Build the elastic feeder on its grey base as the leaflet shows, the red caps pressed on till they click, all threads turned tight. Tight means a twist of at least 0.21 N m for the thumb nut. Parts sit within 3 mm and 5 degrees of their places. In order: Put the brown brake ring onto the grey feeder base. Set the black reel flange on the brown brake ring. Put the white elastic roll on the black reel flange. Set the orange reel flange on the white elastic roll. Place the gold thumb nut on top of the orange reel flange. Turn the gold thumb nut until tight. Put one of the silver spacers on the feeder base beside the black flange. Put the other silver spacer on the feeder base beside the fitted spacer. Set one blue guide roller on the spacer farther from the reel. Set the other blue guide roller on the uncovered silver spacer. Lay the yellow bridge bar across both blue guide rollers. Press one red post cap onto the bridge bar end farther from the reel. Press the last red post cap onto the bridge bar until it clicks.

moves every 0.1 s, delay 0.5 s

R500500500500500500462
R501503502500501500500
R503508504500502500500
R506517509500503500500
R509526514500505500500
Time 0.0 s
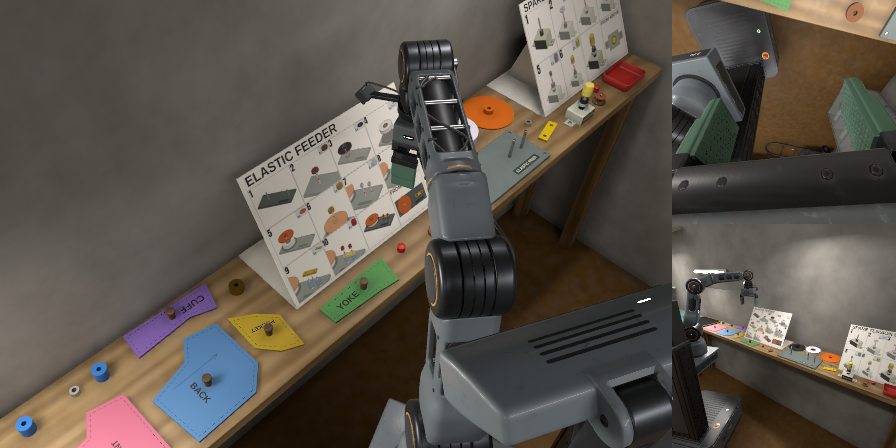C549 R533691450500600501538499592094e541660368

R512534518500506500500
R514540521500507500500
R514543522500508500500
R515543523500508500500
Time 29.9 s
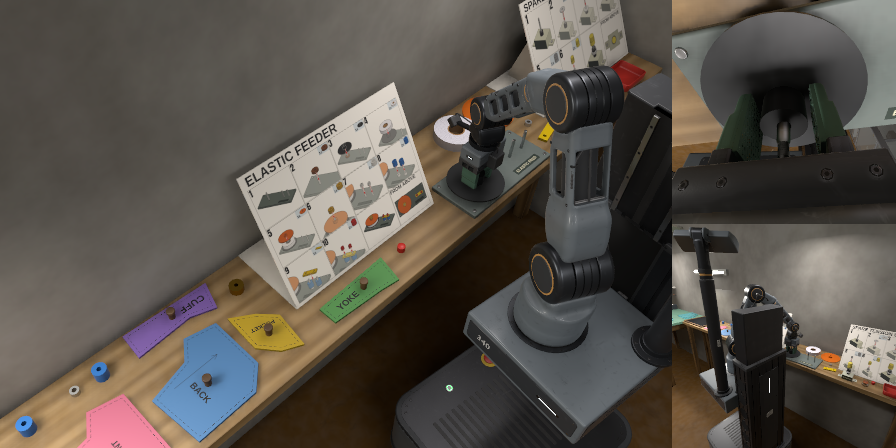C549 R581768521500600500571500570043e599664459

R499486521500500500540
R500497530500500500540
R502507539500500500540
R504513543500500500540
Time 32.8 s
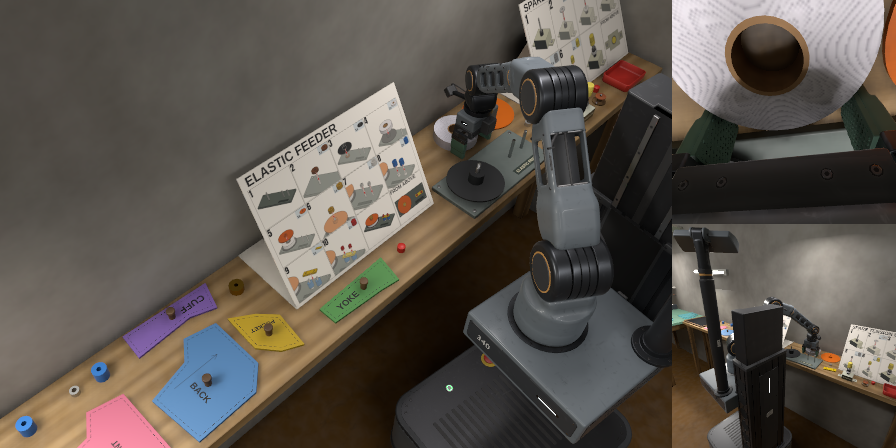C549 R584776557500600500571500570094e597682486

R500499500500500500460
R500500500500500500490
R500500500500500500490
R500499500500500500490
hold
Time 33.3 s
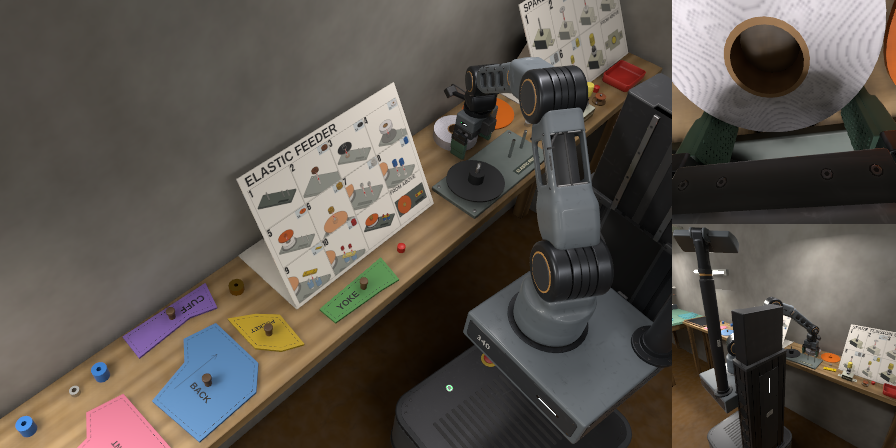C549 R584776557500600500571500570090e597682486

hold
R500500500
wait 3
R500493500
R500485499
R500476496
R501469491
R502467480
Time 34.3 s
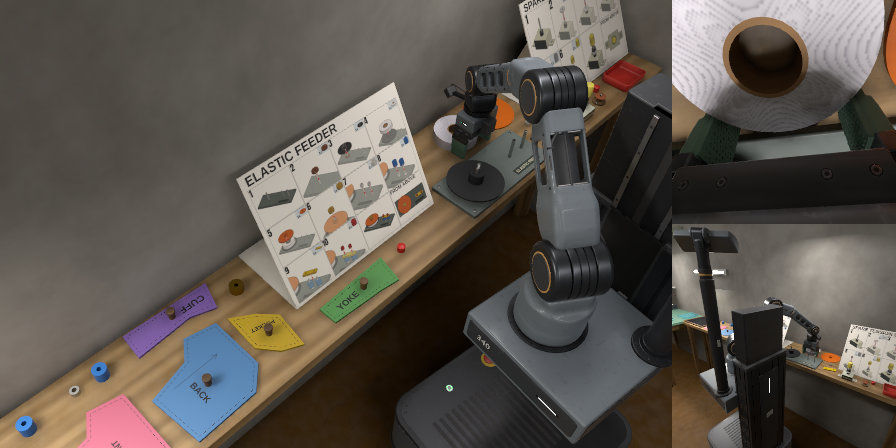C549 R584776557500600500571500570089e597682486

R503470469
R504473461
R505476457
R505481454
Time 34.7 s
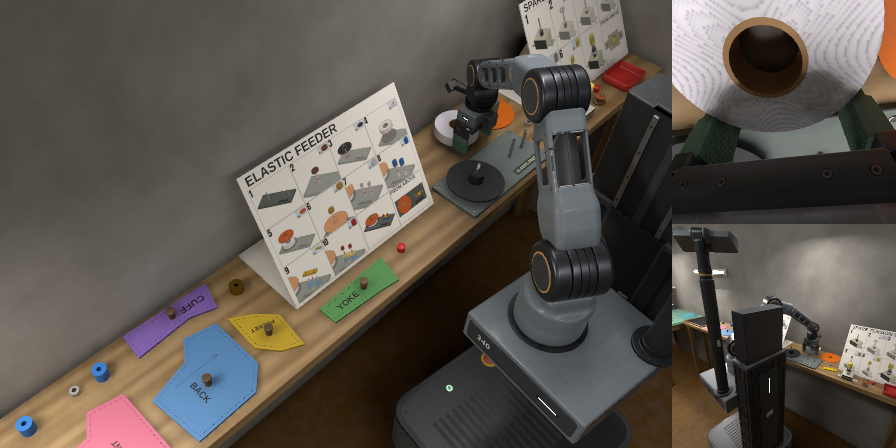C549 R584766555500600500571500570089e598677481

R506486452
R507490453
R506494457
R505501466
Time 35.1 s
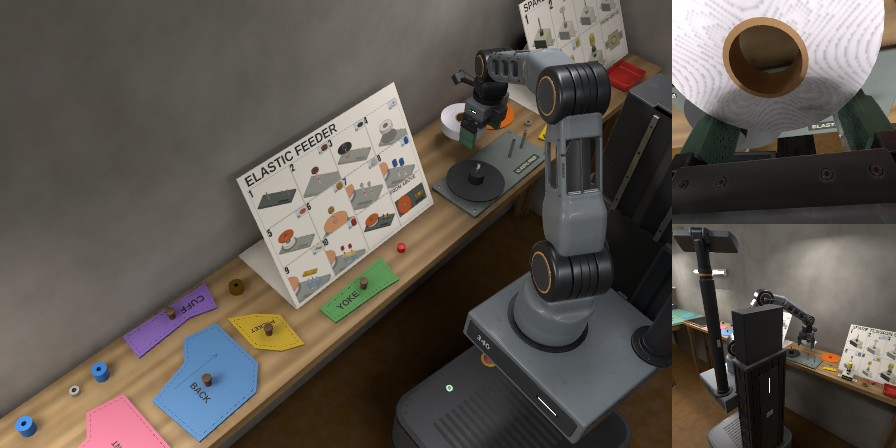C549 R586755541500600500571500570089e600666465

R504508475
R502518486
R501526494
R500524499
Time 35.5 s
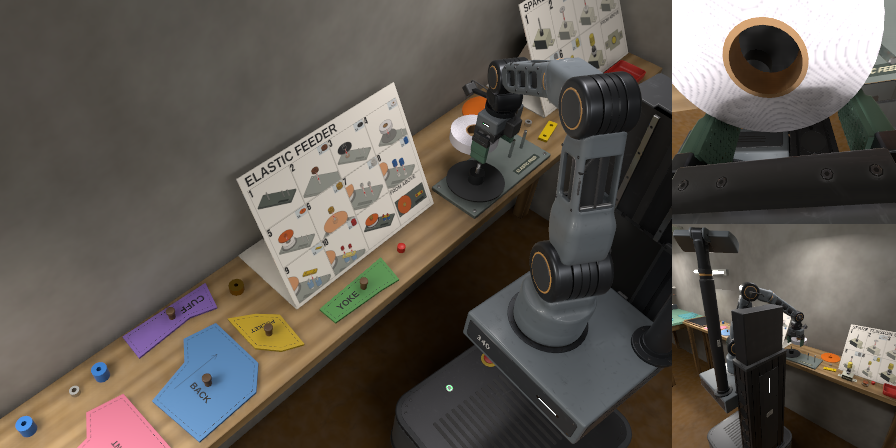C549 R589749519500600500571500570089e604659446

R500517500
R500508500
hold
hold
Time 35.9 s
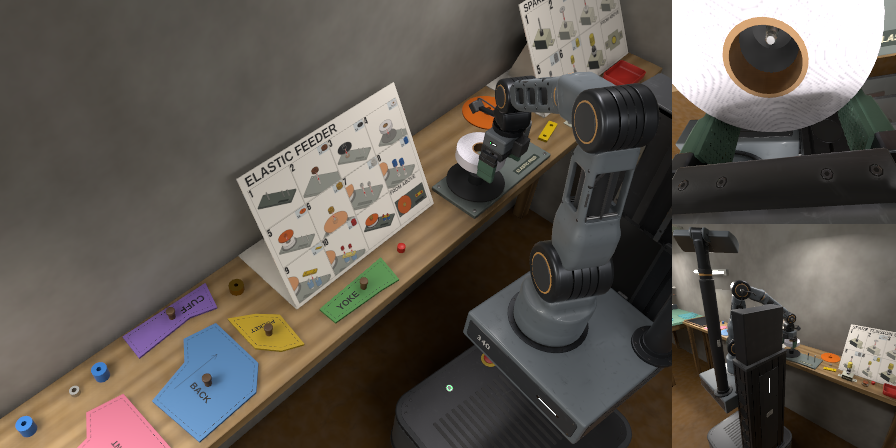C549 R590755512500600500571500570089e604659444

hold
R500501500
R500503500
R500503500
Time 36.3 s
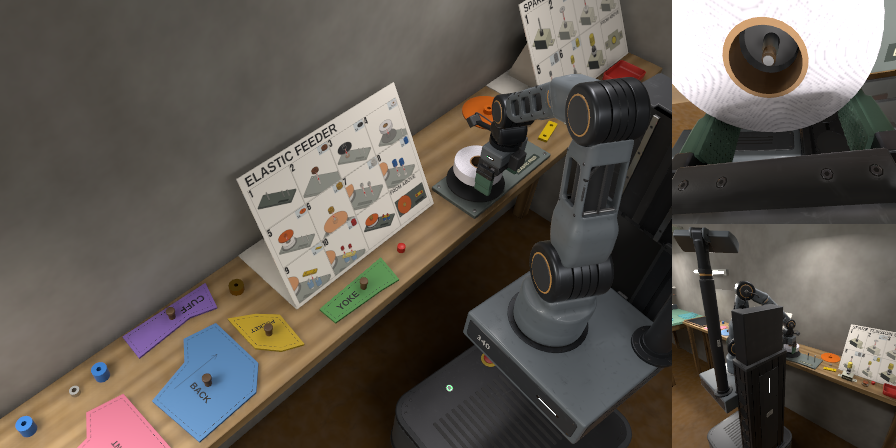C549 R590761512500600500571500570089e604660447

R500503500
R500504500
R500505500
R500505500
R500505500
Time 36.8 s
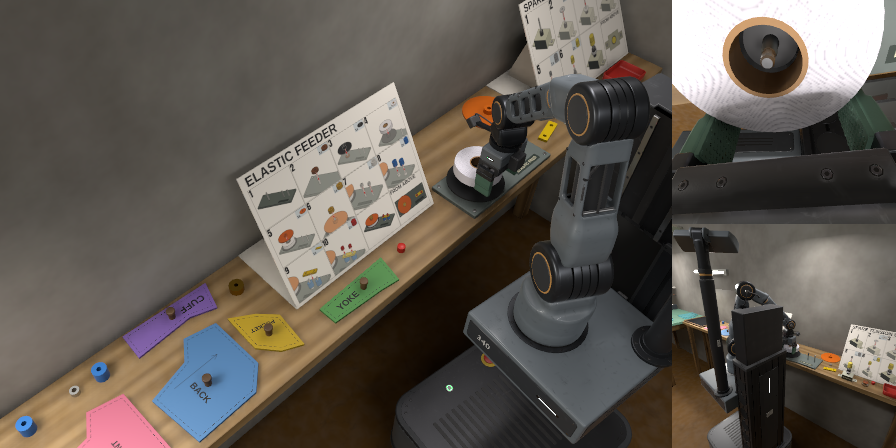C549 R590762512500600500571500570089e603660447

R500505500
R500505500
R500505500
R500505500
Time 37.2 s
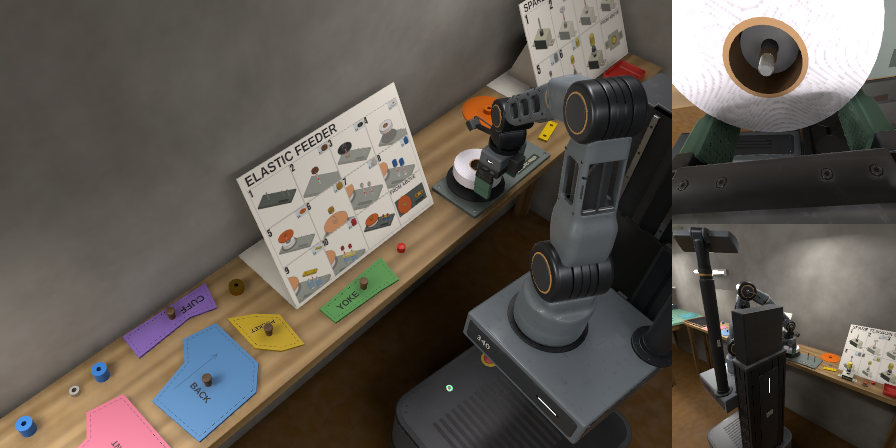C549 R590765512500600500571500570089e603660449

R500505500
R500505500
R500504500
R500503500
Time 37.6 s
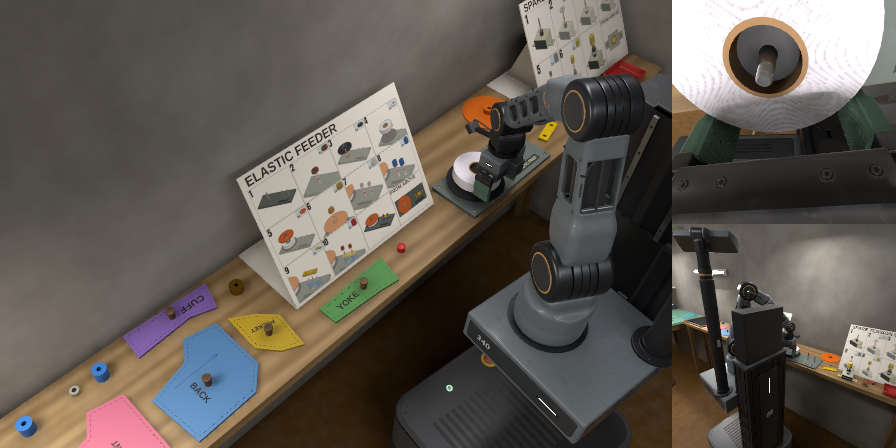C549 R590767512500600500571500570089e603661450

hold
hold
R500500500
hold
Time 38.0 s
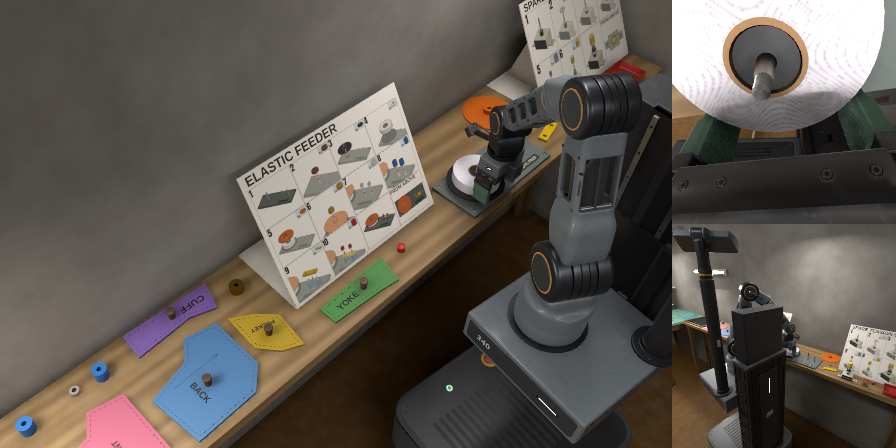C549 R590769512500600500571500570089e602661452

R500500500500500500510
hold
hold
hold
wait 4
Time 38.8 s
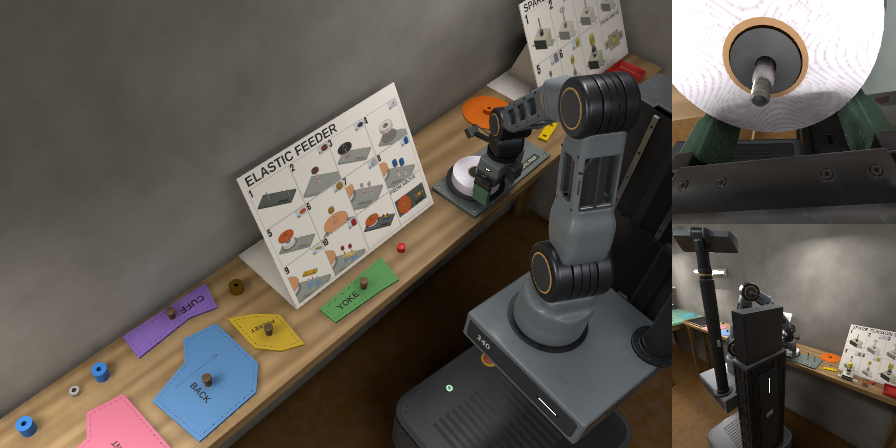C549 R590770512500600500571500570091e602661452

R500493500
R500484500500500500460
R501473503501500500460
R503467509501500500460
R507469522501500501500
R510477535501500502460
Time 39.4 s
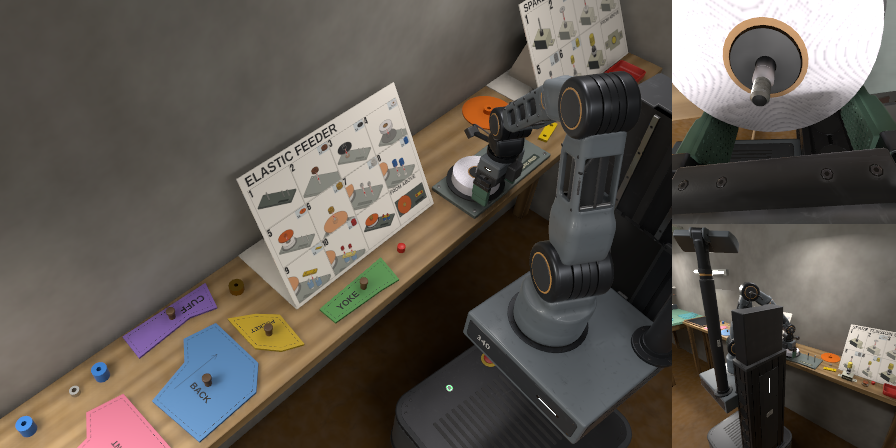C549 R590769512500600500571500570094e603661452

R510488546502500502460
R509497551503500502500
R506504554503500502500
R505507554503500502500
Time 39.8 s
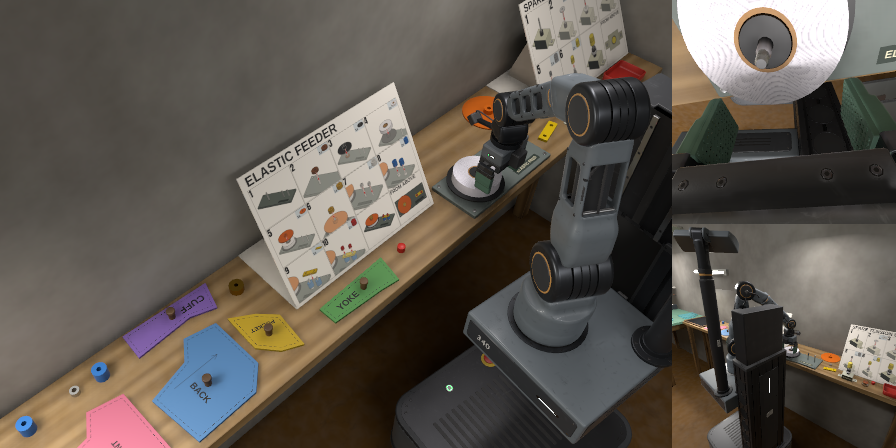C549 R591757515500600501571499570087e604659446

R504510553503500502500
R503511553503500503500
R502511554503500503500
R503512554503500502500
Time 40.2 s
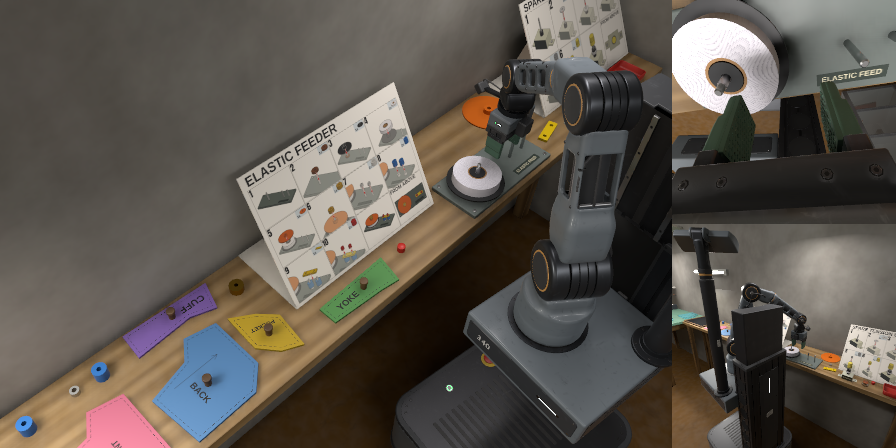C549 R595753538496600504571500570046e604664461

R503512553503500502500
R502513552503501502500
R502515547503501502500
R501517539
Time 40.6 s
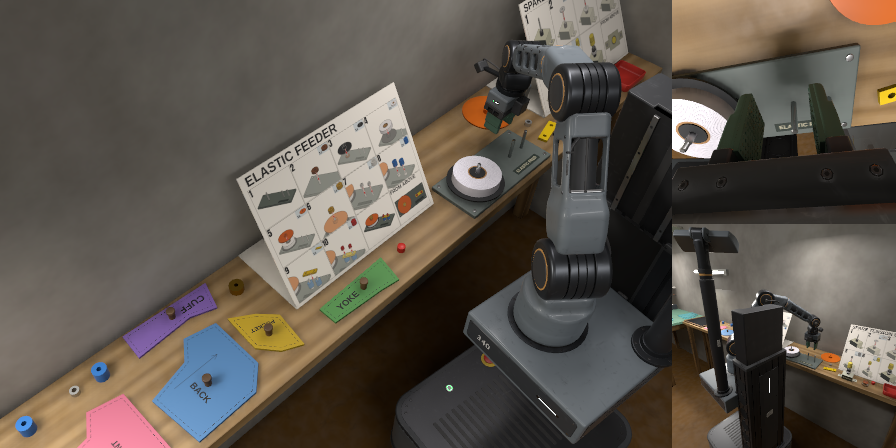C549 R597757562492599508571500570042e605676480

R501518524502500501500
R500517511
R500509504
hold
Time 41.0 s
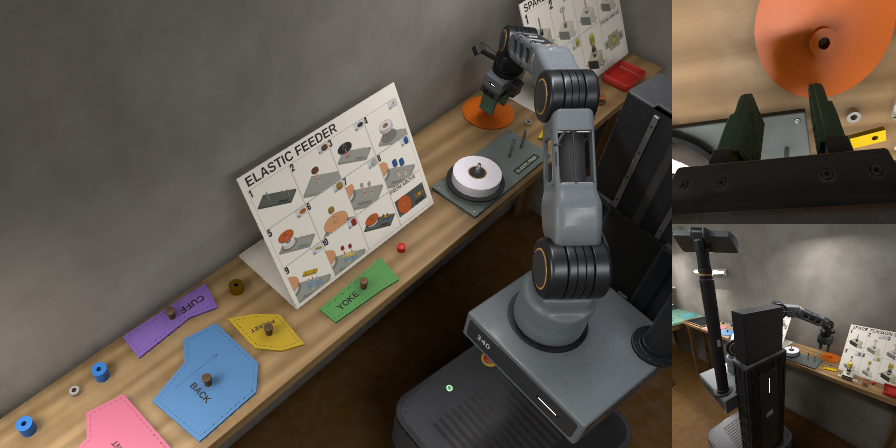C549 R598762584489599511572500570042e605694496

hold
hold
R499503500
R500506500
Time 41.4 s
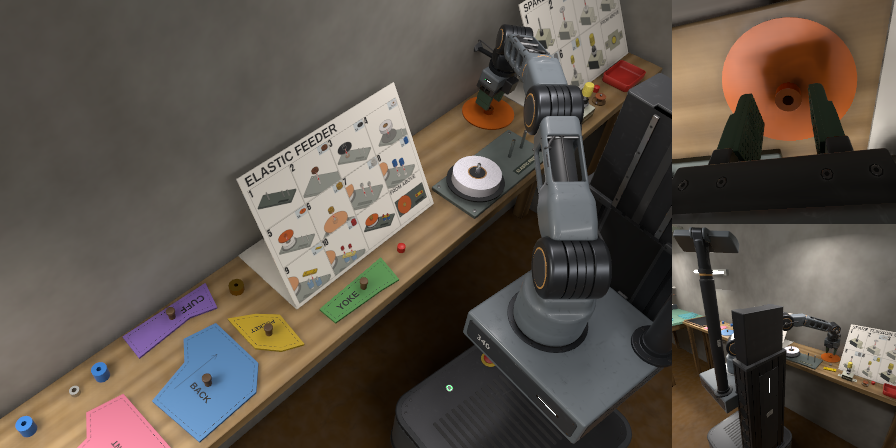C549 R598769591488599512572500570042e606704502

R500509500
R500509500
R500508500
R500506500
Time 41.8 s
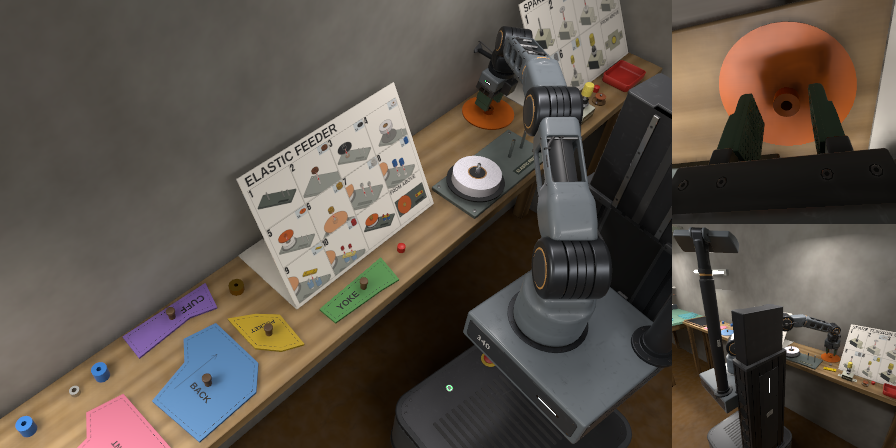C549 R598769591488599512572500570042e606704502

R500504500
R500502500
hold
R500500500500500500460
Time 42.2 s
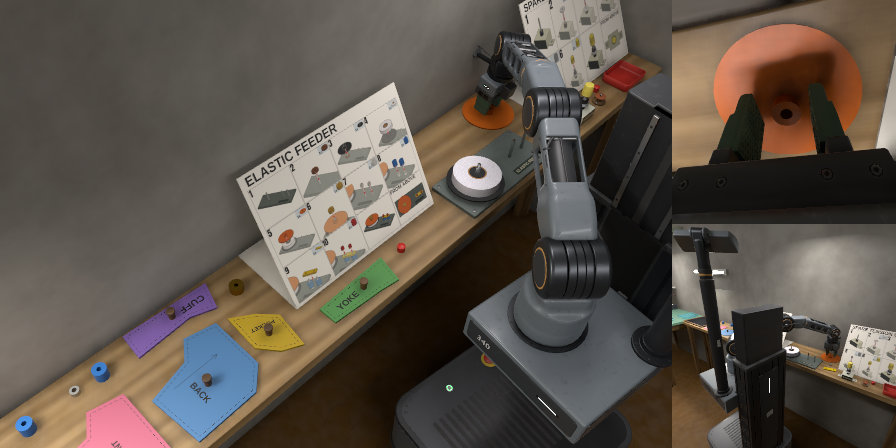C549 R598773591488599512572500570042e606706502

R500500500500500500460
R500500500500500500460
R500500500500500500464
hold
